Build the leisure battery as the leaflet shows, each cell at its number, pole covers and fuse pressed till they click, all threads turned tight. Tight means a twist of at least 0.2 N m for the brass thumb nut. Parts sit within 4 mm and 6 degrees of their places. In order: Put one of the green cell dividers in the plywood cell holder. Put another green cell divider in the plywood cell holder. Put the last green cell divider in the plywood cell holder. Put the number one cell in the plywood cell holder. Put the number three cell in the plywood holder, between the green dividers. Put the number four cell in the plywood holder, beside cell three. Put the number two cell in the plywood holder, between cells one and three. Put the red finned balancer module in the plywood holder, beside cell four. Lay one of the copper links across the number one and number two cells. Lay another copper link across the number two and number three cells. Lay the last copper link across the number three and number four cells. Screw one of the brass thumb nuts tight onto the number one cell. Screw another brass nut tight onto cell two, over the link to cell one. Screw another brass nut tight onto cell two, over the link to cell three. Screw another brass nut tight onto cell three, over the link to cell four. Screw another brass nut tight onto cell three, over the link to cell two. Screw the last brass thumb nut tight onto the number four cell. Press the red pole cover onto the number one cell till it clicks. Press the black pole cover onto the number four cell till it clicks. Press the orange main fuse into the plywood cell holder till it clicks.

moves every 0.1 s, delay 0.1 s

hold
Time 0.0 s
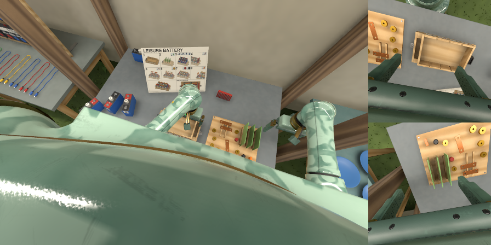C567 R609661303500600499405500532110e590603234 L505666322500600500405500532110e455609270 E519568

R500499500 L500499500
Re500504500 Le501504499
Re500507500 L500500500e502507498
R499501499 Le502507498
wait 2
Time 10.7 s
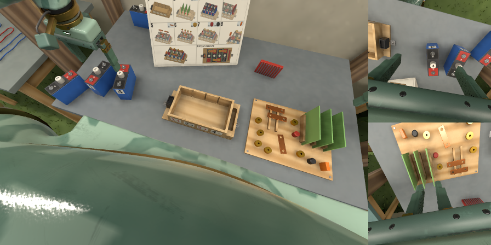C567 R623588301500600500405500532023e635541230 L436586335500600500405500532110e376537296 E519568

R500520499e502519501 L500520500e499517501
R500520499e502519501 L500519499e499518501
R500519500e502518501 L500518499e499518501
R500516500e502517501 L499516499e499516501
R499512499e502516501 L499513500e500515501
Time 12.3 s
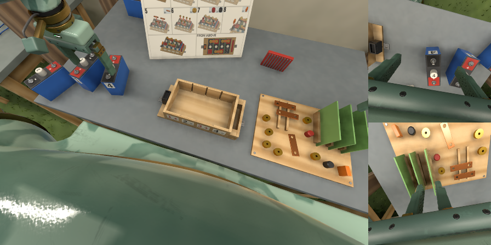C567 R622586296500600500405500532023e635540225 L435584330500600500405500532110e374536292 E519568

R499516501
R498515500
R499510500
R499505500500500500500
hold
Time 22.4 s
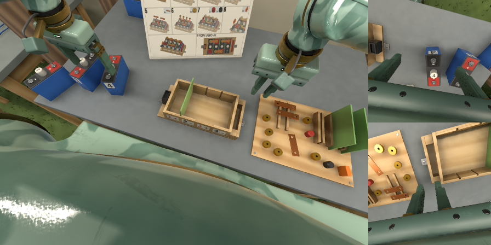C567 R557587310499600500405499532022e615540271 L435584330500600500405500532110e374536292 E519568

R558498487
R558499487
R558500488e521503457
R558501488e517503458
R559502488e513501461
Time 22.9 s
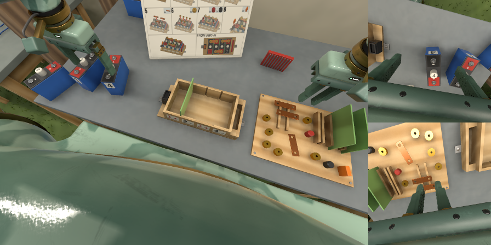C567 R588586303499600500405499532022e630540247 L435584330500600500405500532110e374536292 E519568

R558502488e510500463
R558504487e507501467
R557504487
R553506489
R546508491
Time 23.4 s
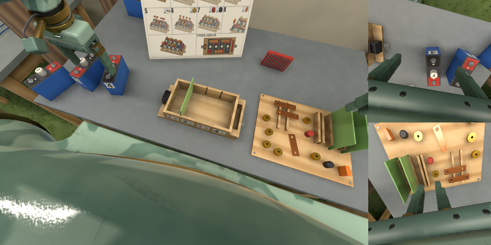C567 R619588296499600500405499532022e635541227 L435584330500600500405500532110e374536292 E519568

R533511493
R518511496
R506509498
hold
hold
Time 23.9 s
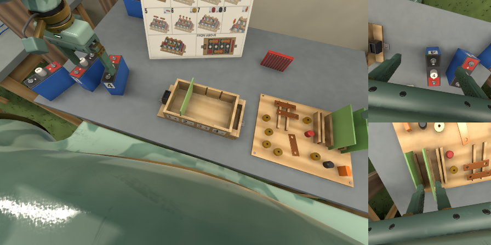C567 R631593294499600500405499532022e635541222 L435584330500600500405500532110e374536292 E519568

hold
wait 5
R499503500
R499508500
R500515500
R500520500500501500500
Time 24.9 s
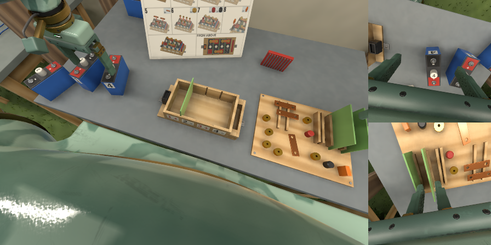C567 R631595294500600500405500532022e635542222 L435584330500600500405500532110e374536292 E519568

R500522500
R499522499
R499520499
R500516500
R500510500
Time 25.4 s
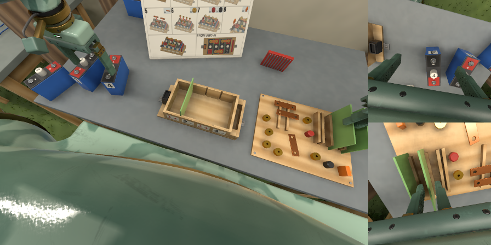C567 R631606294500600500405500533022e635546222 L435584330500600500405500532110e374536292 E519568

R500505500
hold
hold
R500499500500500500478
hold
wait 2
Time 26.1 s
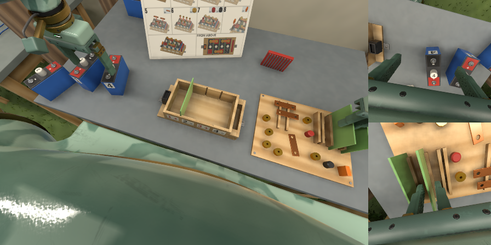C567 R631609294500600500405500533022e635547222 L435584330500600500405500532110e374536292 E519568

hold
hold
hold
hold
R499495499
R499488499
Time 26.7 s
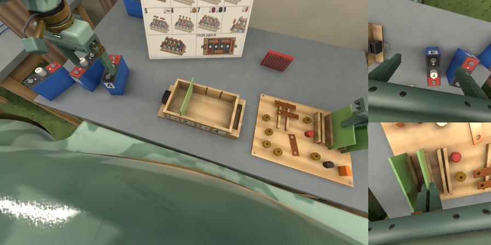C567 R631609294500600500405500532003e635547222 L435584330500600500405500532110e374536292 E519568

R498476500500500500500
R495468501
R481465504
R467468506
R453476509
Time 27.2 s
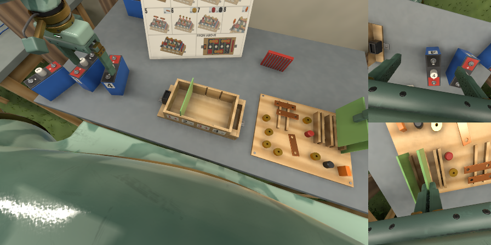C567 R627596295500600500405500532003e635543223 L435584330500600500405500532110e374536292 E519568

R444482511
R440486511
R440487511
R439488511
R439488512
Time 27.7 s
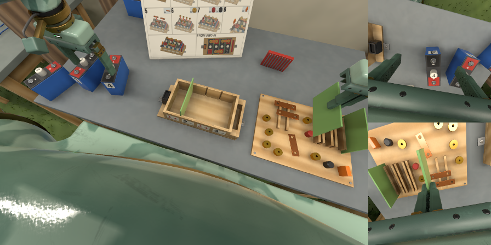C567 R599587300501600500405501532003e633541238 L435584330500600500405500532110e374536292 E519568

R439490512
R439492511
R440493511
R439494511e468494545
R438496512e462496545
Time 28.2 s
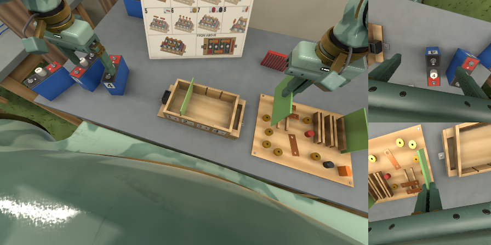C567 R566582307501600499405501532003e622536262 L435584330500600500405500532110e374536292 E519568

R438497512e458496542
R439498512e454496538
R439500512e452497534
R442504511e452500529
R448508510e456505522
